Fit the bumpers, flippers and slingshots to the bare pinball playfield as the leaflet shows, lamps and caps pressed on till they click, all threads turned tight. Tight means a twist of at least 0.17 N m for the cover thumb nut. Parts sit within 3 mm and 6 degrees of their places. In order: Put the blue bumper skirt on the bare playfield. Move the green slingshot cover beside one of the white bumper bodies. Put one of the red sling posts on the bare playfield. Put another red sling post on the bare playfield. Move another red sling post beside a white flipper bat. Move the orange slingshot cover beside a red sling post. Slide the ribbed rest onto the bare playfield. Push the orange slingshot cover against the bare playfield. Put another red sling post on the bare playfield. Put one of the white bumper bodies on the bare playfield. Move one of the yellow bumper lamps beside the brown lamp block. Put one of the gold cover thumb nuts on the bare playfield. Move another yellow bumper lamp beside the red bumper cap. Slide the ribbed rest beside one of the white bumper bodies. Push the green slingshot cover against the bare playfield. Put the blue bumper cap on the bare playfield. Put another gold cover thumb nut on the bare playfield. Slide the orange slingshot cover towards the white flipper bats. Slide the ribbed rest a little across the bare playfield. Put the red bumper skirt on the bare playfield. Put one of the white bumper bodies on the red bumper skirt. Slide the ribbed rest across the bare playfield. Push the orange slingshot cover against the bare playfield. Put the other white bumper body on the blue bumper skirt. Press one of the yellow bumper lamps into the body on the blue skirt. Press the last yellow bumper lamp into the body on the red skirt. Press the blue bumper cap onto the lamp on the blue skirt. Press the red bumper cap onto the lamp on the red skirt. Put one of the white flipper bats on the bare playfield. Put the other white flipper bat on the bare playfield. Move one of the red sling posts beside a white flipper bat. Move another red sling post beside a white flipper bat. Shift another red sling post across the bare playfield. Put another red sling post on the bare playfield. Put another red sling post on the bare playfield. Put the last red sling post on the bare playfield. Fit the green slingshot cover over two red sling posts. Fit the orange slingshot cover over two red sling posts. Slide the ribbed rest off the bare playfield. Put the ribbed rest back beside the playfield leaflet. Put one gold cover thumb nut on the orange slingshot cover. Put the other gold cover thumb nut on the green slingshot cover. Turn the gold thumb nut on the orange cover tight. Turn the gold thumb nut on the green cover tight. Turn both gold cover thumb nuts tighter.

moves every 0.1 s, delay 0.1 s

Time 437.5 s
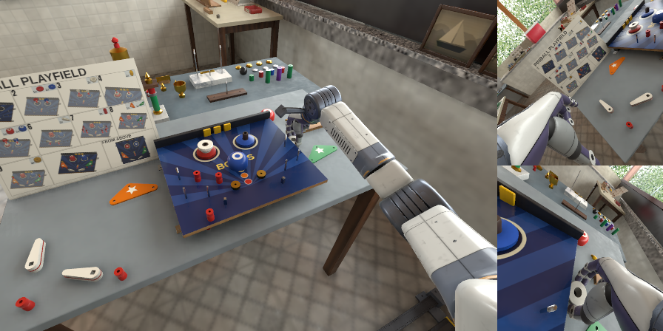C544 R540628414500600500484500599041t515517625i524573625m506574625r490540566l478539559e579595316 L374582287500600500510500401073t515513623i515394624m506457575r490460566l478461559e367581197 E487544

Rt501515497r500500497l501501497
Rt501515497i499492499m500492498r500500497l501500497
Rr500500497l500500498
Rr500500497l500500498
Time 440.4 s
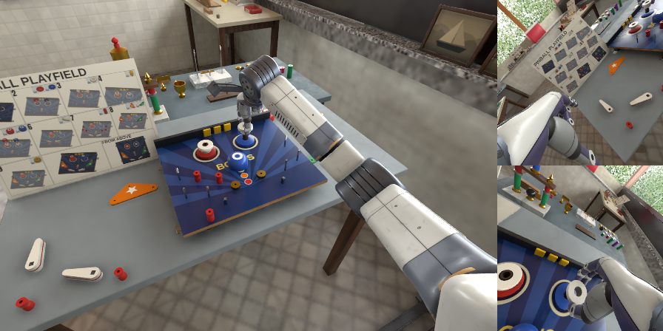C544 R500606404500600500484500599039t515519624i524573625m506573625r490543556l478541551e558588324 L374582287500600500510500401073t515513623i515394624m506457575r490460566l478461559e367581197 E487544

R500501501501500502500
R500502501
R500504500
R500507500
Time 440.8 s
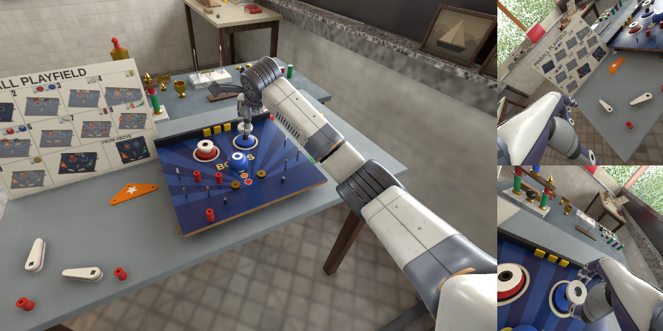C544 R499607404498600501484499599039t516519625i524573625m506573625r490543556l478541551e558589324 L374582287500600500510500401073t515513623i515394624m506457575r490460566l478461559e367581197 E487544

R500510500
R500511500
R500511500
R500509500
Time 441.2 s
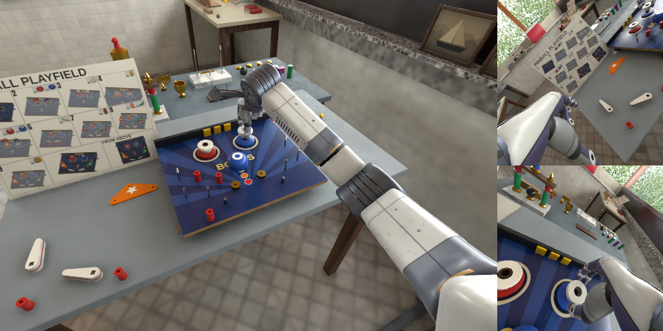C544 R499612404498600501484499599039t516519625i524573625m506573625r490543556l478541551e558591323 L374582287500600500510500401073t515513623i515394624m506457575r490460566l478461559e367581197 E487544

R500507500
R500504500
hold
hold
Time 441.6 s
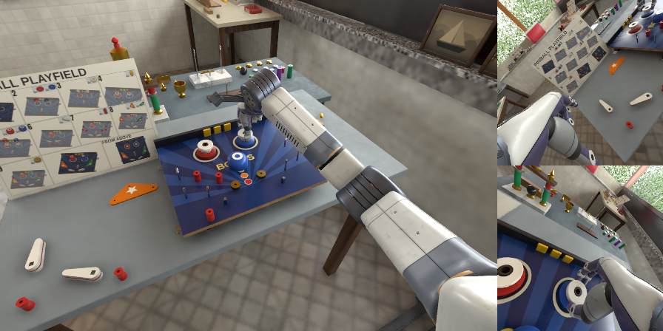C544 R499613404498600501484499599039t516519625i524573625m506573625r490543556l478541551e558592322 L374582287500600500510500401073t515513623i515394624m506457575r490460566l478461559e367581197 E487544

hold
Rt500508499i499496499m500496499
Rt499500500i500499500m500499500
Rt500498500i500502500m500502500
Rt500496500i500504500m500504500
Rt501494500i500508500m500508500r500499502l500499501
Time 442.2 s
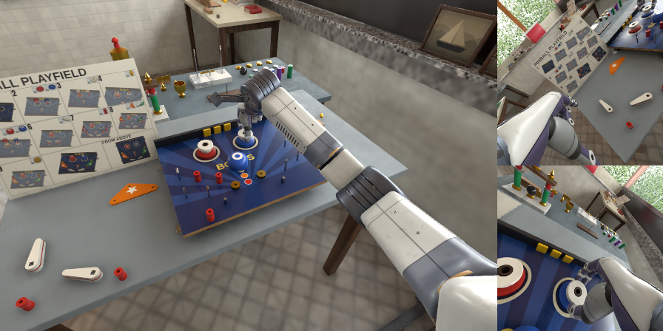C544 R499613404498600501484499599043t515517625i524575626m506575625r490543556l478541551e558592322 L374582287500600500510500401073t515513623i515394624m506457575r490460566l478461559e367581197 E487544

Rt500495500r500500504l501497503
Rt500497500i500504500m500504500r500498506l501498505
Rr500499503
Rt500501500r500497504l500500502
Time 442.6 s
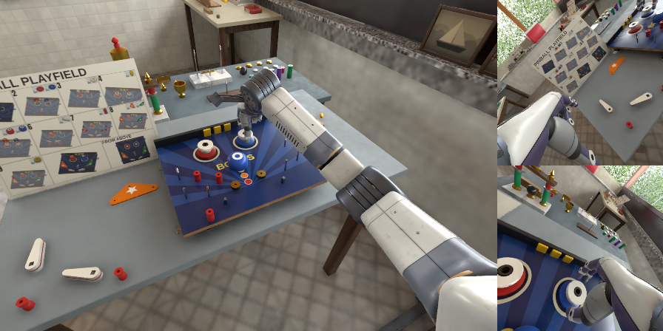C544 R499613404498600501484499599055t515512625i524582626m506582625r490542561l479539555e558592322 L374582287500600500510500401073t515513623i515394624m506457575r490460566l478461559e367581197 E487544

Rt500501500r500498503l500500502
R500498500r500499503
R500494500
R500487500r500501502l501500502
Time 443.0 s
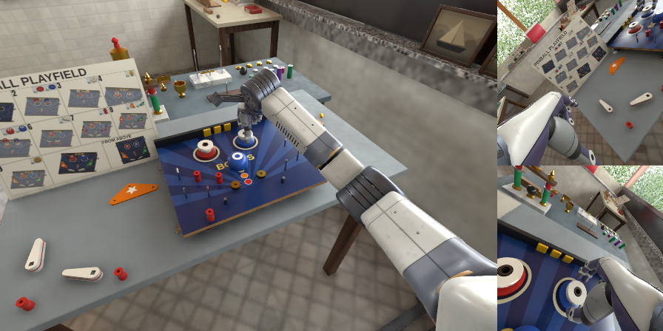C544 R499612404498600501484499599054t515512625i524582626m506582625r490540565l479539557e558591322 L374582287500600500510500401073t515513623i515394624m506457575r490460566l478461559e367581197 E487544

R500479500
R500477500
R500482500l500500501
R500490499i500499500
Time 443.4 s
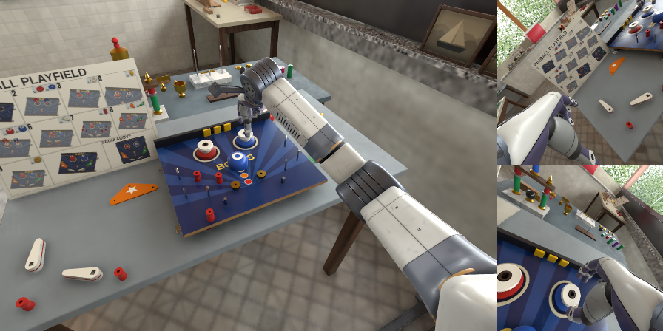C544 R500605404498600501484499599054t515512625i524582626m506582625r490540566l479539559e558588324 L374582287500600500510500401073t515513623i515394624m506457575r490460566l478461559e367581197 E487544

hold
R500499500
hold
hold
B500499501
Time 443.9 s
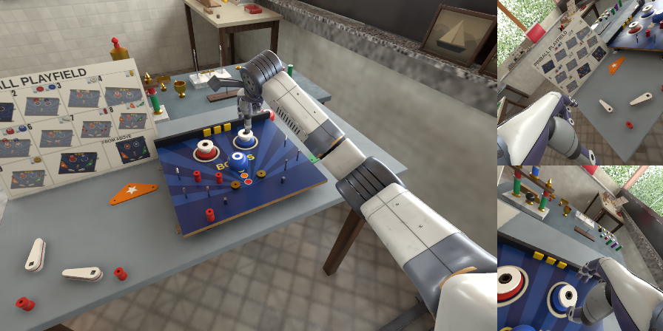C544 R499603404498600501484499599054t515512625i524581626m506582625r490540566l479539560e558588324 L374582287500600500510500401073t515513623i515394624m506457575r490460566l478461559e367581197 E487544

B501494503
R500500500 B503486509
B506476516
R502501501 B508466523
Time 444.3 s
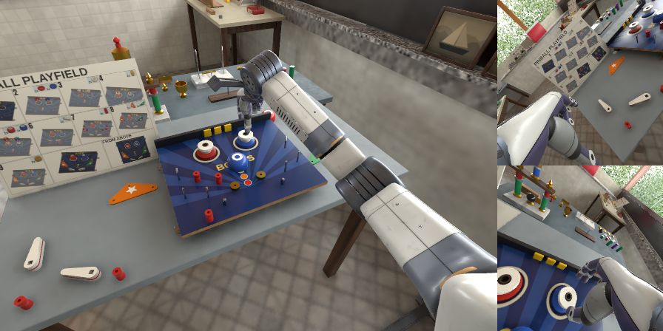C544 R500603404498600501484499599054t515512625i524581626m506582625r490540566l479539560e557588323 L374582288500600500510500401073t515513623i515394624m506457575r490460566l478461559e365581198 E487544

B508457528
B509449533
B509442538
B508437541
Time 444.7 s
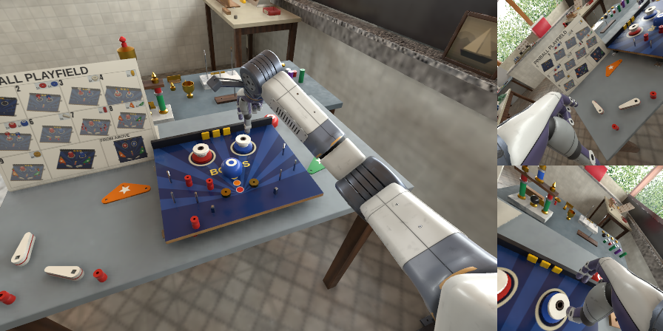C544 R499603404498600501484499599054t515512625i524581626m506582625r490540566l479539560e558588324 L374582287500600500510500401073t515513623i515394624m506457575r490460566l478461559e367581197 E487544

B507432544
B505429546
B503428547
B500430545
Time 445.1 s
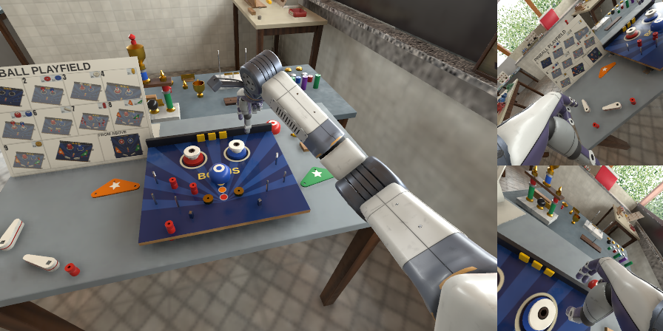C544 R499603404498600501484499599054t515512625i524581626m506582625r490540566l479539560e555588323 L374582287500600500510500401073t515513623i515394624m506457575r490460566l478461559e363581199 E487544

B498432543
B496437541
B495442538
B494449534
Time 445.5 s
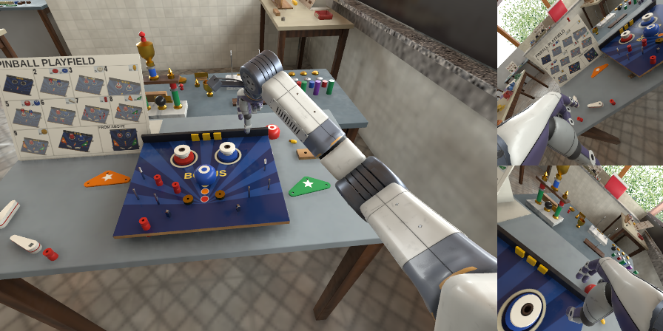C544 R499603404498600501484499599054t515512625i524581626m506582625r490540566l479539560e557588324 L374582287500600500510500401073t515513623i515394624m506457575r490460566l478461559e366581197 E487544

B493458528
B494468522
B496477515
B497487509
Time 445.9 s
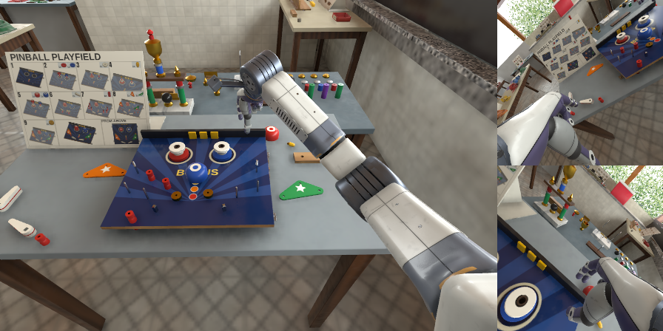C544 R499603404498600501484499599054t515512625i524581626m506582625r490540566l479539560e557588324 L374582287500600500510500401073t515513623i515394624m506457575r490460566l478461559e366581197 E487544

hold
hold
hold
hold
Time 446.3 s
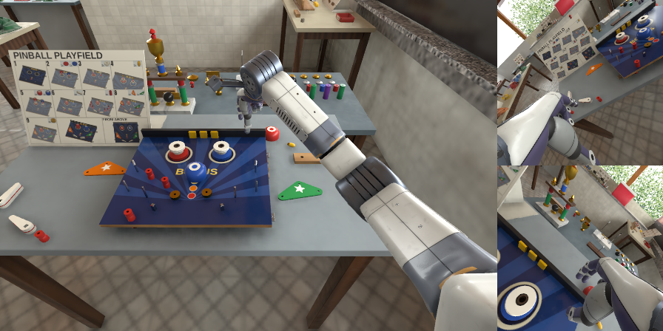C544 R500603404498600501484499599054t515512625i524581626m506582625r490540566l479539560e558588324 L374582287500600500510500401073t515513623i515394624m506457575r490460566l478461559e367581197 E487544

hold
hold
hold
hold
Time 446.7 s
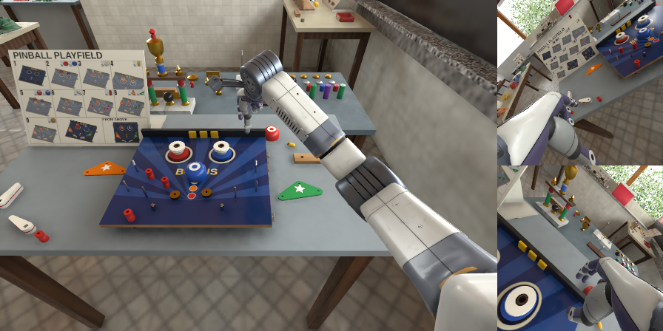C544 R499603404498600501484499599054t515512625i524581626m506582625r490540566l479539560e558588324 L374582287500600500510500401073t515513623i515394624m506457575r490460566l478461559e367581197 E487544

Rt500499500i500501500m500499500
Rt500495501i498507501m499491497
Rt499486501i495516501m499474483
Rt500480499i495519499m499467464
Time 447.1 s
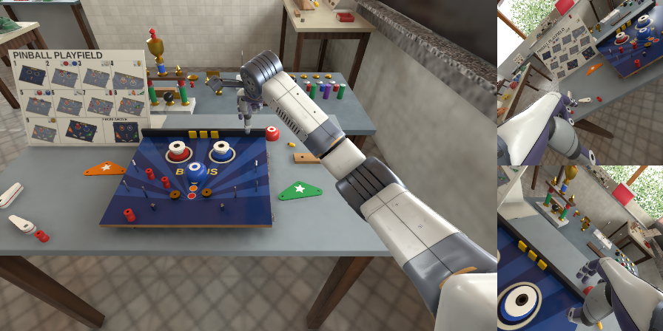C544 R499603404498600501484499599058t515506626i522590627m505569620r490540566l479539560e557588324 L374582287500600500510500401073t515513623i515394624m506457575r490460566l478461559e367581197 E487544

Rt500482497i494516497m500475459
Ri495509497m501488472
hold
Rt500498500m501498493
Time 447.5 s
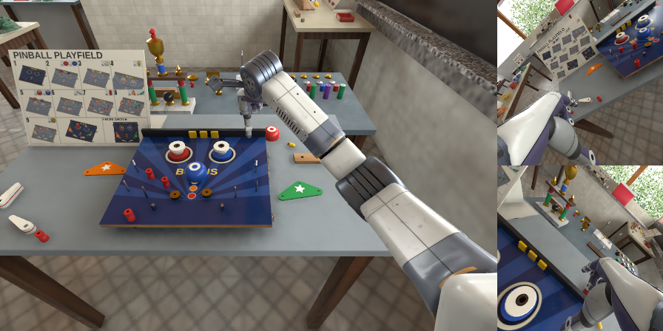C544 R499603404498600501484499599070t515489623i515605624m506543579r490540566l479539560e557588324 L374582287500600500510500401073t515513623i515394624m506457575r490460566l478461559e367581197 E487544

Rt500499500m500500495
hold
R501500500t500511502i500490502
R505500499501498498500t500517502i500482502
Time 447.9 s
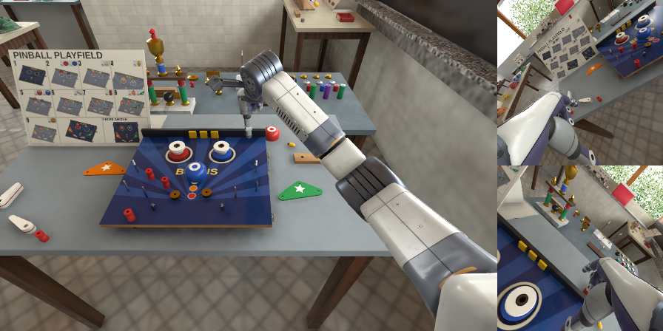C544 R499603404498600501484499599068t515490624i515603624m506544574r490540566l479539560e558588324 L374582287500600500510500401073t515513623i515394624m506457575r490460566l478461559e367581197 E487544

R512500498502496496500t500515501i500484501
R523500496504493493500t500510500i500488500
R533500495506490491500t500509500i500488500
R540499495507488489500t500513500i500488500
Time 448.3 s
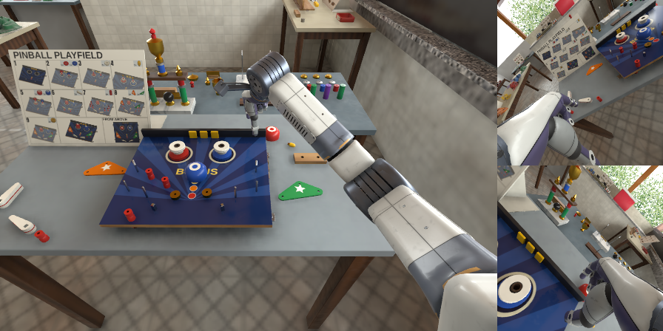C544 R508603403506600506475495597041t515507625i515583625m506544574r490540566l479539560e565589323 L374582287500600500510500401073t515513623i515394624m506457575r490460566l478461559e367581197 E487544

R542500494507487488500i500488500
R542499494507486488500t500509500i500488500
R542500493507486488500t500509500i500495500
R543500494507487488500t500509500i500494500
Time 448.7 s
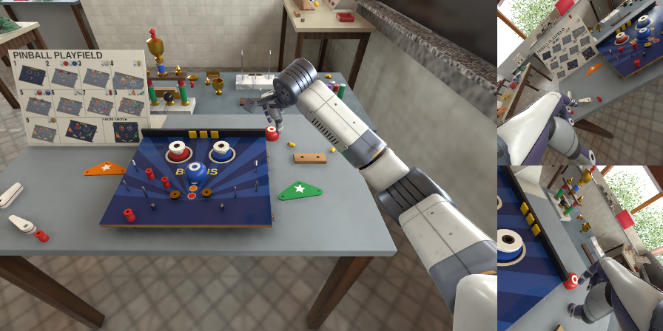C544 R525603401520596518457492590021t515520625i515569626m506543574r490540566l479539560e581590318 L374582287500600500510500401073t515513623i515394624m506457575r490460566l478461559e367581197 E487544

R543501494507487488500t500502499i500495499
R543500494507487487500t501506498i501489498m500500498r500500498l500501498
R543500493507486487500t500503499i500498499m501500500r500500499l500501500
R543500493507486488500t500508499i500496499m500500499r500500499l500500499
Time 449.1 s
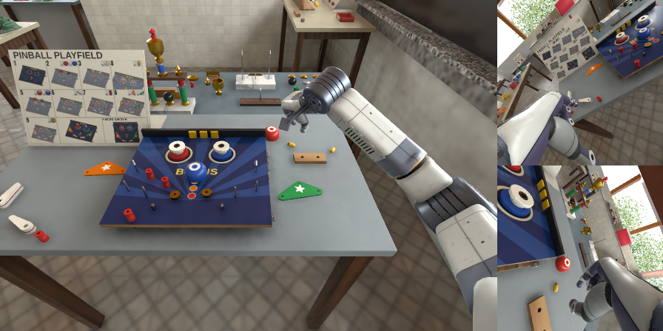C544 R542603399532589532440493580010t515527623i516562624m506543573r490540565l479539558e596589310 L374582287500600500510500401073t515513623i515394624m506457575r490460566l478461559e367581197 E487544

R543501494507487488500t499500501i499504501m500500501r500500501l500500501
R539502494507487488500t500501500i500499500
R534504495507487488500t500497501i500504501
R530510495506489490500e529488477
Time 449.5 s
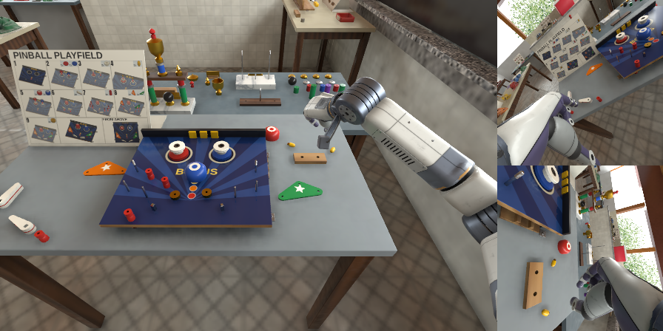C544 R559603396539578549424497565010t515528624i516565625m506543574r490540566l478539559e610586301 L374582287500600500510500401073t515513623i515394624m506457575r490460566l478461559e367581197 E487544

R528518496504491492500
R522531497502495495500
R515541498501498498500
R507539499
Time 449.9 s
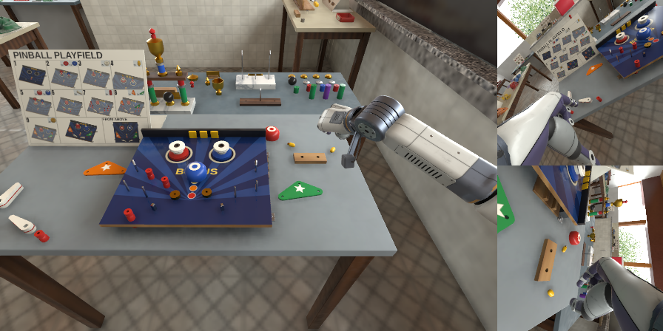C544 R566613396541574553420500560012t515527625i516566625m506543574r490540566l478539559e617584293 L374582287500600500510500401073t515513623i515394624m506457575r490460566l478461559e367581197 E487544

R503526500
R500512500
hold
hold
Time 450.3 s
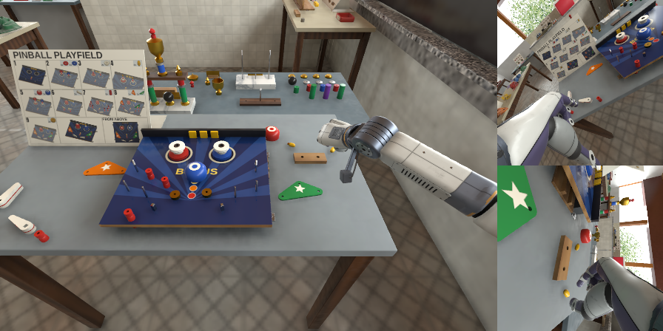C544 R567620395541574553420500561012t515527625i516566625m506543574r490540566l478539559e617587292 L374582287500600500510500401073t515513623i515394624m506457575r490460566l478461559e367581197 E487544

hold
hold
hold
R499500500
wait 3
R502505505500499500500
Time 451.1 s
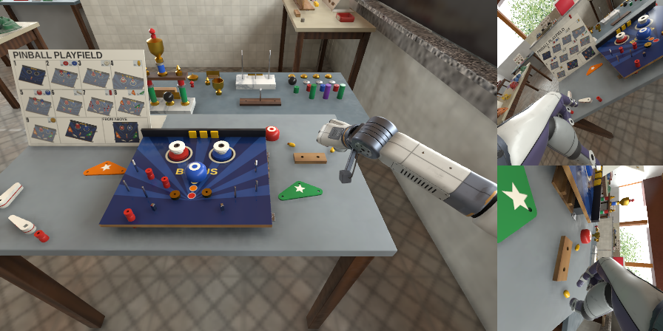C544 R567621395541574553420500560012t515527625i516566625m506543574r490540566l478539559e617587292 L374582287500600500510500401073t515513623i515394624m506457575r490460566l478461559e367581197 E487544

R504511510
R507519516500498500500
R508522518
R508520516
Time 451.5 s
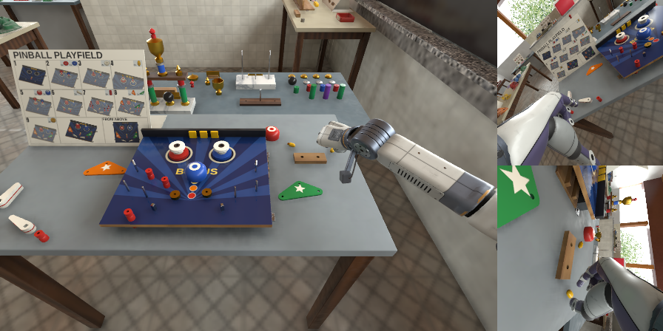C544 R569627401540574554419500559012t515527625i516566625m506543574r490540566l478539559e615589293 L374582287500600500510500401073t515513623i515394624m506457575r490460566l478461559e367581197 E487544

R507514511
R504507505
hold
hold
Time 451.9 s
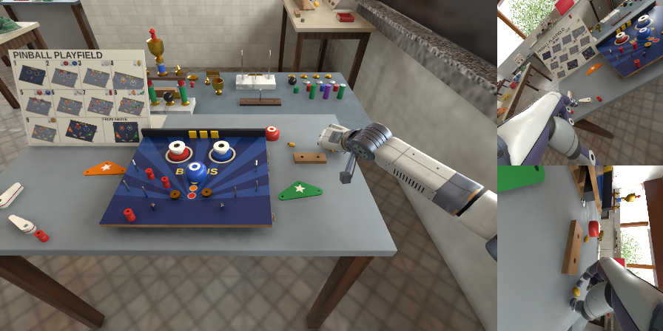C544 R571630403540574554419500559012t515527624i515566625m506543574r490540566l478539559e614590294 L374582287500600500510500401073t515513623i515394624m506457575r490460566l478461559e367581197 E487544

Ri499500500
hold
Rt500506500i500496500
hold
Ri501495500
Rt501505500i501495500
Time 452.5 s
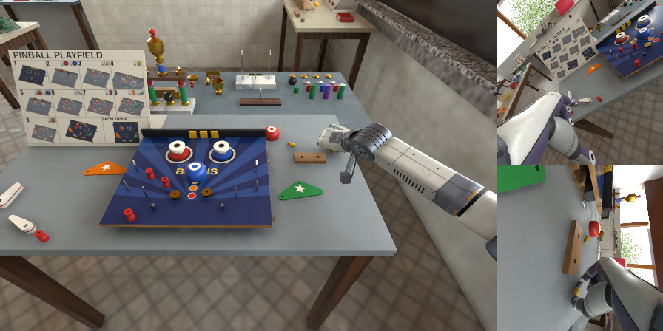C544 R571630403540574554419500559006t514532625i515564626m506543574r490540566l478539559e614590294 L374582287500600500510500401073t515513623i515394624m506457575r490460566l478461559e367581197 E487544

Rt501505500i501494500
Rt500505500i500494500
Rt500501500
Rt500504498i501494498
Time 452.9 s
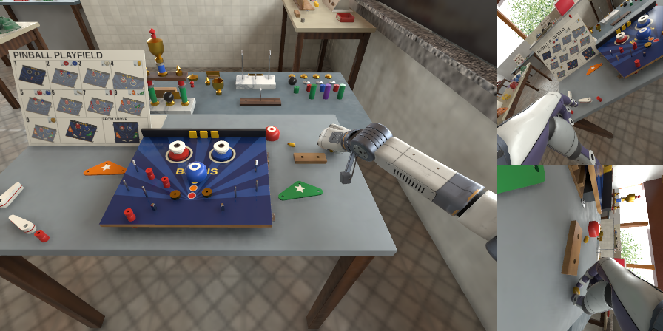C544 R571630403539574554419500559001t515535625i515561627m506543574r490540566l478539559e614590294 L374582287500600500510500401073t515513623i515394624m506457575r490460566l478461559e367581197 E487544

Rt501509497i502490496m500500497r500500497l501500498
Rt501513495i502487495
Rt501512496i502488496m500500497r500500497l501500497
Rm500500497r500500497
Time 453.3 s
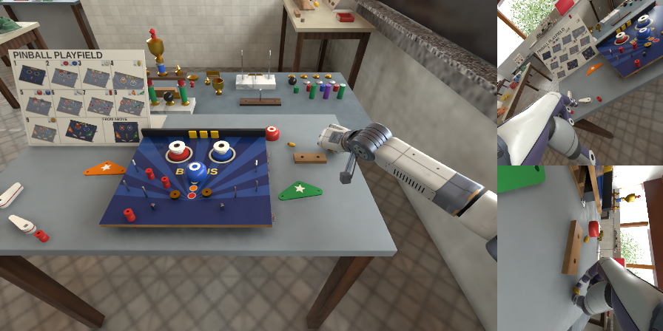C544 R571630403539574554419500559000t515536624i516559626m506544571r490540563l479539557e614590294 L374582287500600500510500401073t515513623i515394624m506457575r490460566l478461559e367581197 E487544

Rm500500497r500500497l501500498
Rm500500497r500500497l500500498
hold
Rm500500497r500500497l500500498
hold
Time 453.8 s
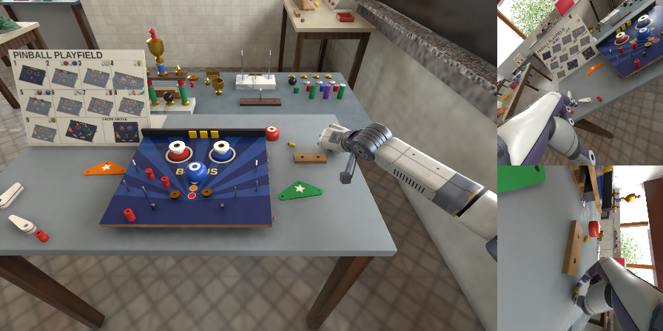C544 R571630403539574554419500559000t515536624i516559626m507544567r490540559l479539554e614590294 L374582287500600500510500401073t515513623i515394624m506457575r490460566l478461559e367581197 E487544

R500499501m500500497r500501498l500501498
R500494501
R500487501t502510497i502490497m500501498r499501499l500501499
R499474500t501506498i501493498r499501499l500501499
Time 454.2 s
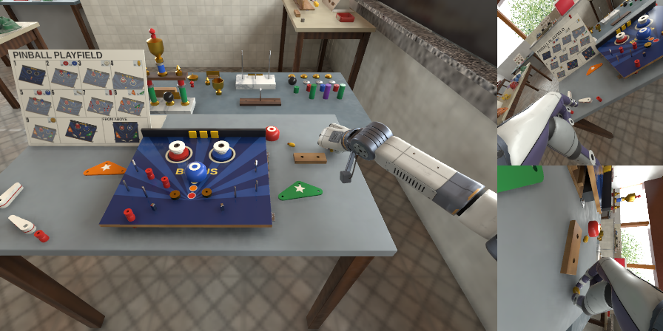C544 R571628403540574554419500559000t515536624i516559626m507544564r490541557l478541552e614589294 L374582287500600500510500401073t515513623i515394624m506457575r490460566l478461559e367581197 E487544

R497460499t501505499i501495499m500501500r500501500l500501500
R490451498m500500502r500501501l500500501
R480449497i501494498m500499502r500500502
R472456496496501505500m500499502l501499501
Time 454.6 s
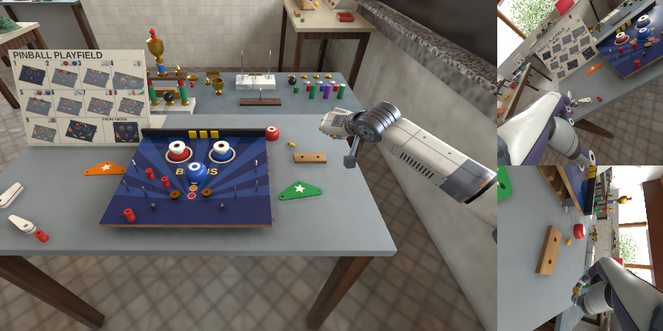C544 R567611403540574554419500559001t515536625i516560626m507544565r490542558l478541553e614584297 L374582287500600500510500401073t515513623i515394624m506457575r490460566l478461559e367581197 E487544

R467467496489503513500
R463479496482506520500
R458487496478507523500
R452493495478507524500
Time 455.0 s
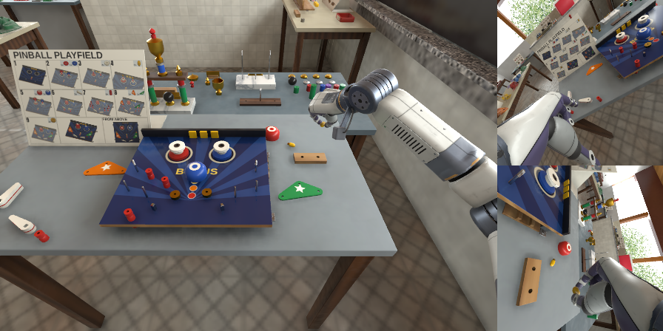C544 R552602401523590536424494565001t515535625i516560626m507544566r490542559l479540553e606583306 L374582287500600500510500401073t515513623i515394624m506457575r490460566l478461559e367581197 E487544

R449497494479506523500
R447499493479507522500
R447500493480506521500
R446500493480507522500
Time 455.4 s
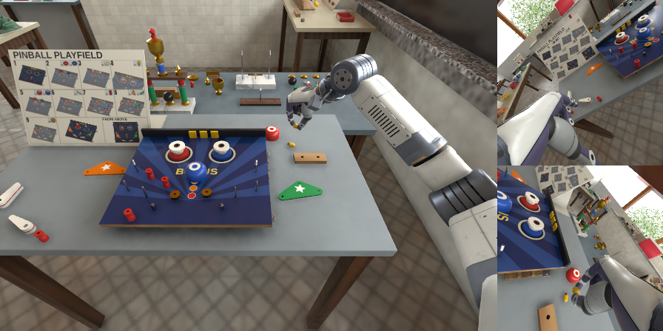C544 R528601397492600505433491574001t515535625i516560626m507544566r490542559l479540553e593586314 L374582287500600500510500401073t515513623i515394624m506457575r490460566l478461559e367581197 E487544

R446500493481506522500e470507511
R447501493481506522500
R447501493481506522500
R447503492480507522500
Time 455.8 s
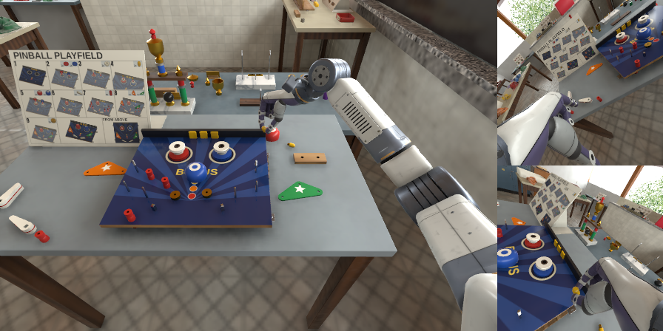C544 R509602394466593484441492581001t515535625i516560626m507544566r490542559l479540553e581589318 L374582287500600500510500401073t515513623i515394624m506457575r490460566l478461559e367581197 E487544

R446503492480507521500
R449505492481506520500
R455508493483505519500
R468513495488504514500t501507498l500500501
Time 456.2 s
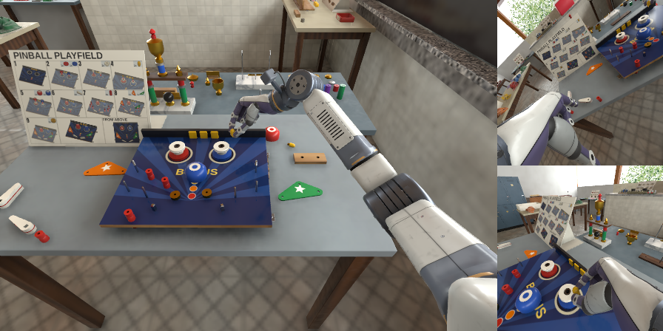C544 R488602390440573466449499586001t515535625i516559626m507544566r490542559l479540553e569595319 L374582287500600500510500401073t515513623i515394624m506457575r490460566l478461559e367581197 E487544

R483517497t501506498i500495499
R494514499
R500508500
R500502500500500500500
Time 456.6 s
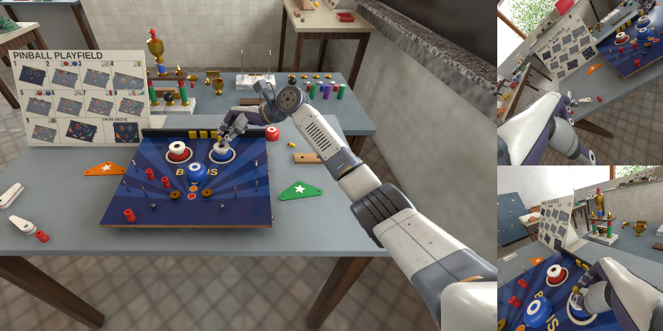C544 R483608390435567464451500587001t516536624i515560626m507544566r490542559l478540554e566599317 L374582287500600500510500401073t515513623i515394624m506457575r490460566l478461559e367581197 E487544

hold
hold
R501500500507500501500
R503500499513500503500
R503501499511500502500
